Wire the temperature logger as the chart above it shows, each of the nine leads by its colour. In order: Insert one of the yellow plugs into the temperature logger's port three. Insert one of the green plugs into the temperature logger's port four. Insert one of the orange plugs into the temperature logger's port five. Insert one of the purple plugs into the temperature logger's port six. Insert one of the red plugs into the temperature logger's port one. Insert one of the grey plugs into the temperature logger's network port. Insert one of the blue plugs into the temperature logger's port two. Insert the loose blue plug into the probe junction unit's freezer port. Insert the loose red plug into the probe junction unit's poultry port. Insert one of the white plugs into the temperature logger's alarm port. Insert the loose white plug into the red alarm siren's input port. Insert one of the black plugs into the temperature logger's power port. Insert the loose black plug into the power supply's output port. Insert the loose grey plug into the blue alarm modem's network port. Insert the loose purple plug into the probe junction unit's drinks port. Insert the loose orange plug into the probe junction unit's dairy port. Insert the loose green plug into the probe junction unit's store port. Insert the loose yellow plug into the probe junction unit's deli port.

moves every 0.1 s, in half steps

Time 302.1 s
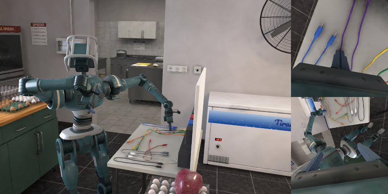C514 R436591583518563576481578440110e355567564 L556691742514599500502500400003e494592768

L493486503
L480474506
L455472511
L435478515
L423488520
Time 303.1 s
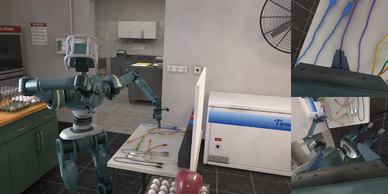C514 R436591583518563576481578440110e355567564 L534688747514599500502500400003e477584777

hold
hold
hold
hold
L500500500500500500512
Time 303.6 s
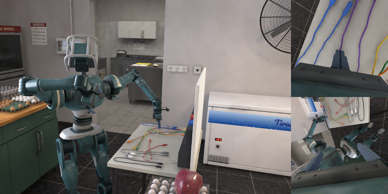C514 R436591583518563576481578440110e355567564 L534688747514599500502500400004e478584777

hold
hold
hold
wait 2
L504480500500502500506
L510460499
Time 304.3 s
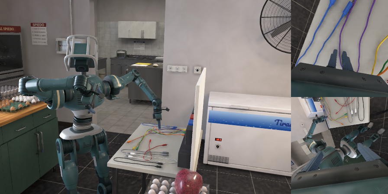C514 R436591583518563576481578440110e355567564 L535687747514599500501500400021e477584777

L530440498500502496500
L558434495501506491500
L587442494500508486500e512510496
L607460493499510483500e534524488
L615484491500512481500e552528479
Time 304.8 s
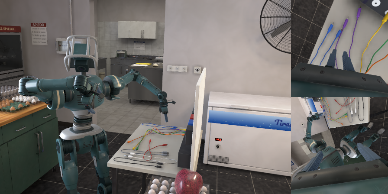C514 R436591583518563576481578440110e355567564 L552672746523597499495500400021e479584776

L615506491500512481500e562530471
L600536493498508484500
L574560495499506490500
L542560498
L516548501
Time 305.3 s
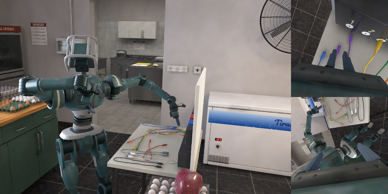C514 R436591583518563576481578440110e355567564 L574681744533594496488500401021e494592767

L503528502
hold
L498504499
hold
hold
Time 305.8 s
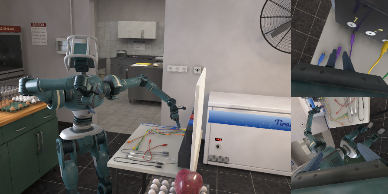C514 R436591583518563576481578440110e355567564 L575685744534594497488501401021e496593766

L500500500
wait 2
L502502501498504499500
L503506502498512499500
L505508503498516499500
L505510503498516499500
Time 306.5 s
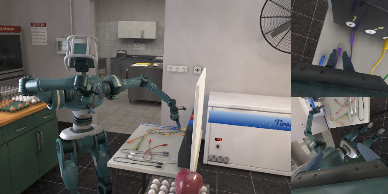C514 R436591583518563576481578440110e355567564 L575686745534594493480500402021e496593766

L502510501
L500510500
L500512500
L500512500
L500512500
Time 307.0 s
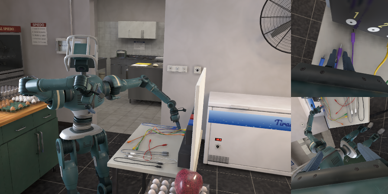C514 R436591583518563576481578440110e355567564 L576689745534594492478499403021e497594765

L500512500
L500512500
L500512500
L500500500
hold
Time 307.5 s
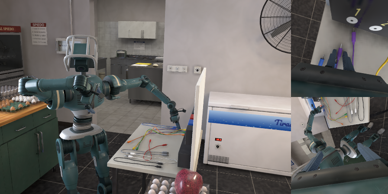C514 R436591583518563576481578440110e355567564 L576690745534594492478500403021e498594764

hold
hold
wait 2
L500500500500502500479
hold
hold
